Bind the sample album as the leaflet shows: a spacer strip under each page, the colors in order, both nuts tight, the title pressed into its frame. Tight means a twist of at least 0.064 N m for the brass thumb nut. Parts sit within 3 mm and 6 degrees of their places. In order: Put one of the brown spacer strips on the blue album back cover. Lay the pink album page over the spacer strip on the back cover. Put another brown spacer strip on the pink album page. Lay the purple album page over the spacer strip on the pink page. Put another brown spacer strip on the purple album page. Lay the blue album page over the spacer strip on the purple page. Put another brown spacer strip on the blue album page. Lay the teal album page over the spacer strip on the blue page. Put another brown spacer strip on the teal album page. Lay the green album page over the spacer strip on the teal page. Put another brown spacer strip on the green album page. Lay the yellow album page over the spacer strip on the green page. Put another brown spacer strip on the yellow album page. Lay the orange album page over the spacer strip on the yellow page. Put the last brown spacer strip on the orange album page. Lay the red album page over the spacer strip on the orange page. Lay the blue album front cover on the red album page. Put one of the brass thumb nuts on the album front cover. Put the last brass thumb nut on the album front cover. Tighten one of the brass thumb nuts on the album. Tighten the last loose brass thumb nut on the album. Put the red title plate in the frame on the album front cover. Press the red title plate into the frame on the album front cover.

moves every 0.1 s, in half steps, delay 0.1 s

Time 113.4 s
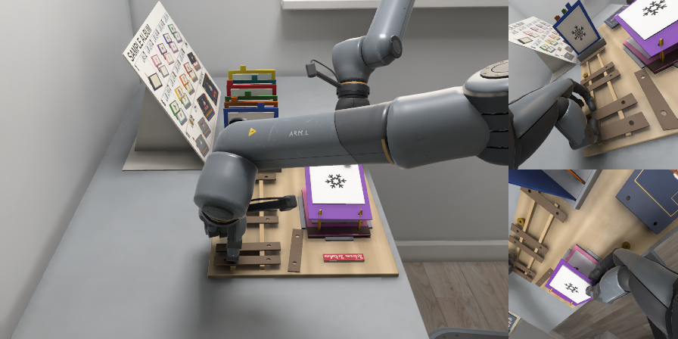C532 R540622454498526404497596526000t517539623i524554624m506555624r486543556e594535548 L487640411501600500521500402006t517471607i525441609m506455564r487458557e562552361

R502526500t502514495i499490496m500495498 L500480500t502488495m500500499
R502518500t501506498i500496498m500498499 L500466500i499511494r500499499
R502508500t500499500i500500499m500500499 L500450500
R500500500i500501500m500501500 L514440503
R500498502t500498500i500501500m500501500 L533438509e511446455
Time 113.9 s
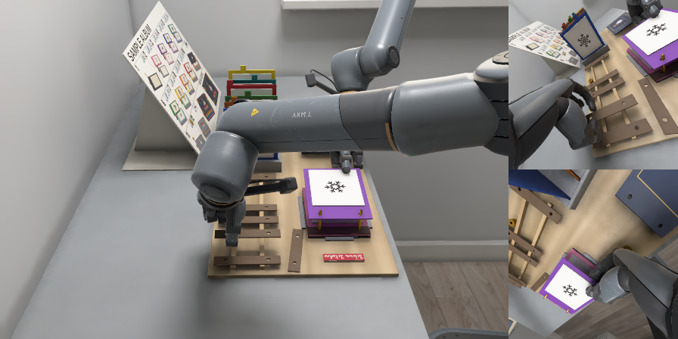C532 R540627454498526403497596526002t517538623i524556624m506556624r486543556e594538548 L487632411501600500521500402006t517471608i525441610m506455564r486457557e562548358

Rt500498500i500502500m500502500 L558454520e517444449
R502498504t500496500i500503500m500504500 L582480528500502500500e523454450
R501496514t500494500i500505500m500505500r500498504 L595498532e522462456
R502494524r500499505 L595500532500502498500e519464468
R501492528t500497500m500503500r500500506 L597500534e517466476
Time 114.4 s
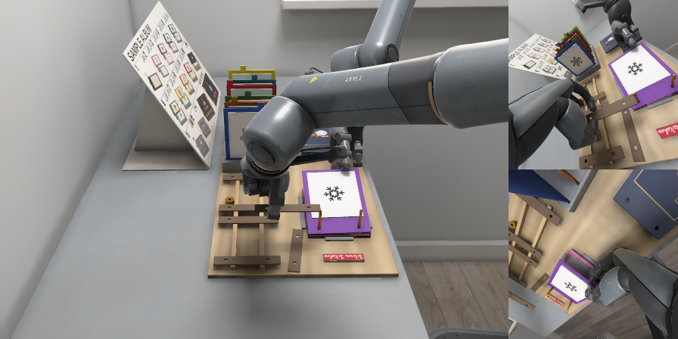C532 R540626456498526404497596526011t517533623i525561624m506561624r487542558e594537548 L506624418501600500520500402006t517471608i525441610m506455564r486457557e567535345

R499490530t500501500i500500501m500499500r500499507 L593498533e514462483
R502476524t500503500i500499500m500499500 L580508526502502498500e509472491
R500454516t501509498i500497499m500496499r500499502 L556518520
R493438511510500499500t502515495i499493497m500493497r500500497 L531518511
R485432511522500498500t502516495i499493498m500492497r500500497
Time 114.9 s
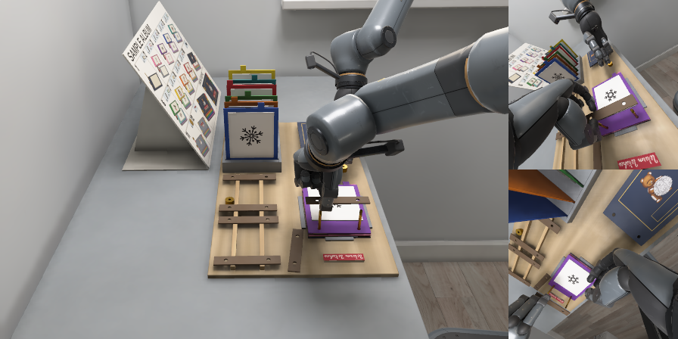C532 R540619463497527404497596527007t517536622i525560624m506560624r487540566e600534552 L526626425502600500519500402006t517471608i525441610m506455564r486457557e570527341

R481442508530500499500t499494502i500503501m500502501r500499500
R480456504534500499500t499491503i500504501m500503502r500500503e480452480 L500500498
R480466504536500498500t499490503i500502501m500505502e473458473
R478468504536500498500e471464471
R478470504534500499500t500498501r500500501e469468467
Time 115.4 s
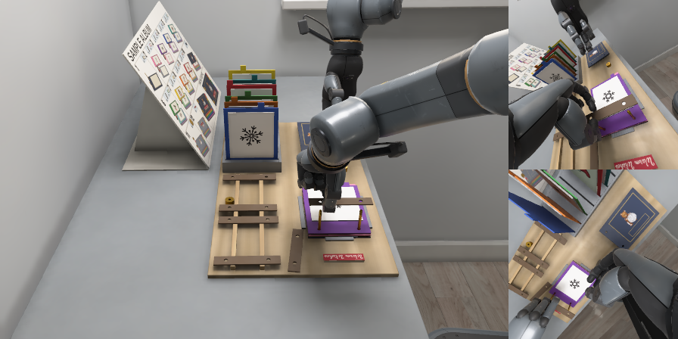C532 R535607465497555416498584555008t517535623i525560624m506559624r487540566e597521549 L527626425502600501519500402006t517471608i525441610m506455564r486457557e570527342

R478470502534500499500
R480470502536500498500
R480470502536500498500
R478472502536500500500
R478472504536500500500
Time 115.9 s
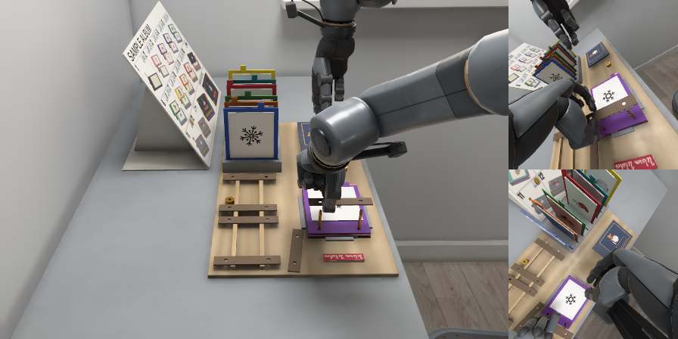C532 R529599467498579439498561579009t517534624i525559624m506560624r487540567e589513539 L527626425502600501519500402006t517471608i525441610m506455564r486457557e570527342

R476472504536500498500
R470474503536500498500
R463478504534500499500
R457480506534500499500
R445484509536500500500e465498424
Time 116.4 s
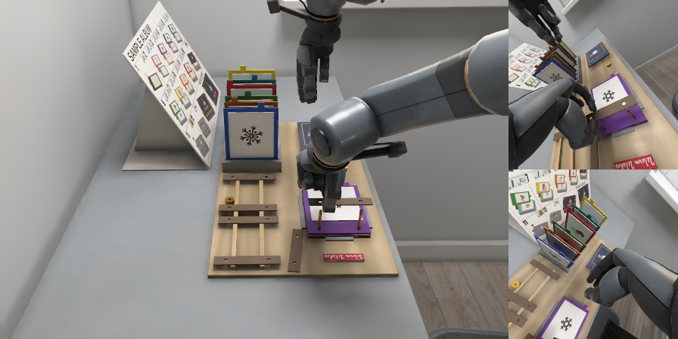C532 R520593470498595468499532595009t517534624i525559624m506560624r487540567e580508525 L527626425502600501519500402006t517471608i525441610m506455564r486457557e570527342

R435490512536500500500e464506416
R422494512536500500500
R412500513536500500500
R426514513528500501500
R451526509520500502500
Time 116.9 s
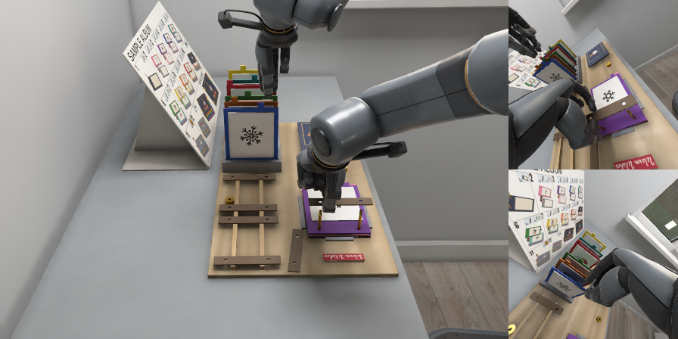C532 R500591474500600501499499600009t517534624i525559624m506560624r487540567e571513502 L527626425502600501519500402006t517471608i525441610m506455564r486457557e570527342

R477524508
R494512503
hold
hold
R500500500502500500500
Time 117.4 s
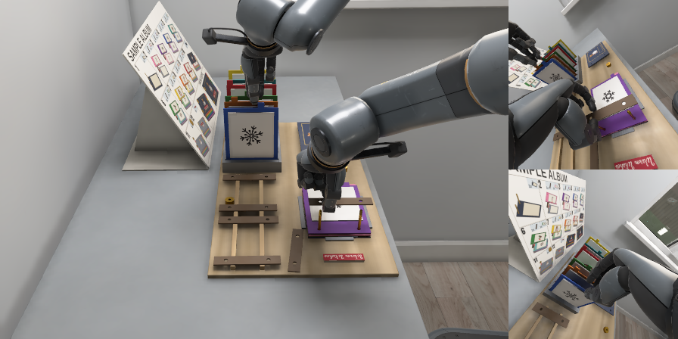C532 R496595475499600507500493600009t517534624i525559624m506560624r487540567e569520494 L527626425502600501519500402006t517471608i525441610m506455564r486457557e570527342

hold
hold
R500500500
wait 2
R500502500 L500500498500500502500
R500506502 L500502496500500504500
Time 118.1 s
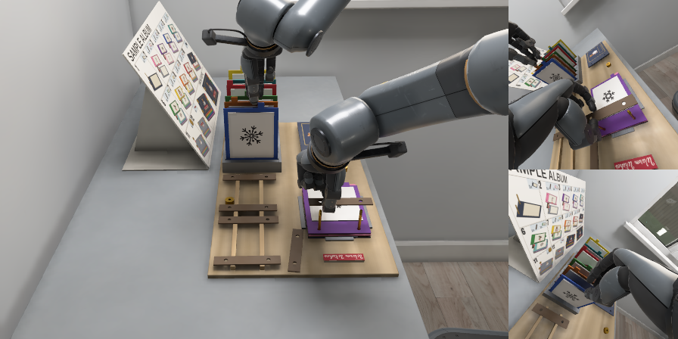C532 R496595475499600508500492600009t517534624i525559624m506560624r487540567e569520494 L527626425502600501519500402006t517471608i525441610m506455564r486457557e570527342

R500510502498500500500 L501502494499500506500
R500510502 L501502492499500506500
R500510502 L501502492499500506500
R500510502 L501504492501500506500
R500510502 L501502494
